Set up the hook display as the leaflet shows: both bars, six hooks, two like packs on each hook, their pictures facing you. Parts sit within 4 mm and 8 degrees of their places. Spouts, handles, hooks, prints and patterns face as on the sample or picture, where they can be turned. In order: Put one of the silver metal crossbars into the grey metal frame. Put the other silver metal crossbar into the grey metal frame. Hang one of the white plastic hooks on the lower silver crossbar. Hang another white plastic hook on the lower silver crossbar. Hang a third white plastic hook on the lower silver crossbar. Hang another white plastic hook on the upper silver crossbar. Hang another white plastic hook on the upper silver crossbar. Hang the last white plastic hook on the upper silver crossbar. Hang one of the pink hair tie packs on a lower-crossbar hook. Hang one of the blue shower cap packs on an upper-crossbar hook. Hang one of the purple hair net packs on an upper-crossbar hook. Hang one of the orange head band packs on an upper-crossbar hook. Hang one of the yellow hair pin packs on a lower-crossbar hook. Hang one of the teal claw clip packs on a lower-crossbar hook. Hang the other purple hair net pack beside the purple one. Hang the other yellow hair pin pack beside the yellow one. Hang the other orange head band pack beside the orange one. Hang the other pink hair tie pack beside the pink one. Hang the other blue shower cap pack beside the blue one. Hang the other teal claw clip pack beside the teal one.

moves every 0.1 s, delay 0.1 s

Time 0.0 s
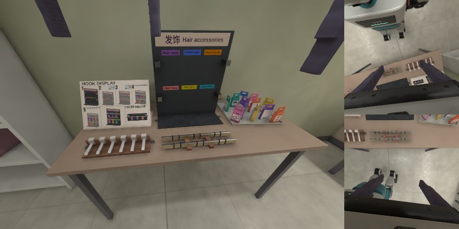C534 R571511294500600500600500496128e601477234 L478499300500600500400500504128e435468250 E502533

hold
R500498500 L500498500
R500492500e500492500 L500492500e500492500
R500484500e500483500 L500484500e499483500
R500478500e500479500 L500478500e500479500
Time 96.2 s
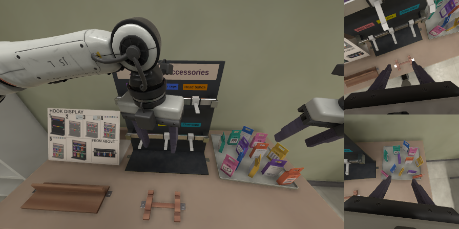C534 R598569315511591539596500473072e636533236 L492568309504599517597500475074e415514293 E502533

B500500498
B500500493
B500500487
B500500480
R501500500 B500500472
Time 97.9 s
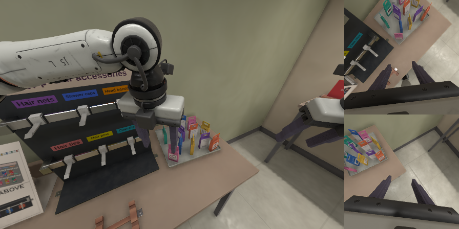C534 R598569315511591539596500473072e637533235 L492568309504599516597500475074e416514293 E502533

B500500419
B500500418
B500500419
B500500420
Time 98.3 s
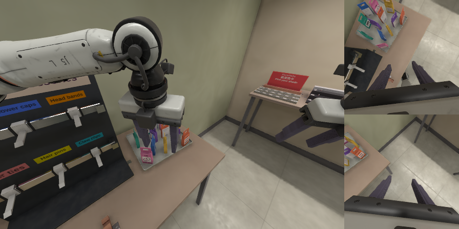C534 R598569315511591539596500473072e637533235 L492568309504599516597500475074e416514293 E502533

B500500421
B500500423
B500500426
B500500430
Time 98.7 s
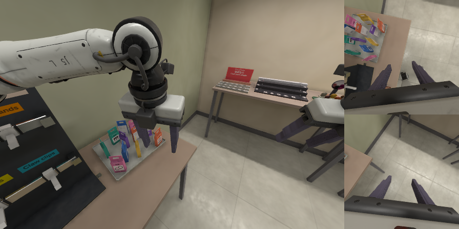C534 R598569315511591539596500473072e636533235 L492568309504599516597500475074e416514293 E502533

B500500434
B500500438
B500500443
L499500500 B500500448
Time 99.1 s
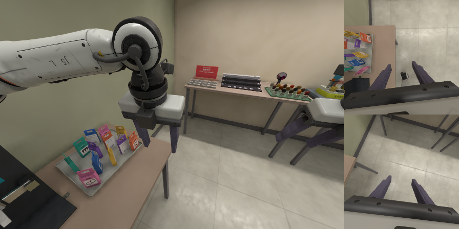C534 R598569315511591539596500473072e636533235 L492568309504599516597500475074e416514293 E502533

R499500501 B500500454
B500500460
B500500466
B500500472
